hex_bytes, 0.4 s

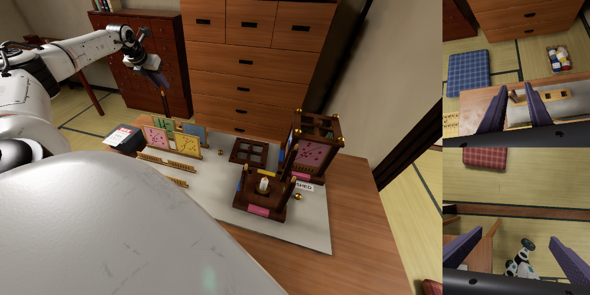R 632 123 -268, 0 100 0, -38 0 -92, 128. L -255 365 755, 17 84 51, 95 0 -31, 32. Base. Head 46 45. Camera 624, 0 70 71, 100 0 0

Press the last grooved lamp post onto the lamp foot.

80080080080080080000080275B8B28068047E8BF6800800800800800
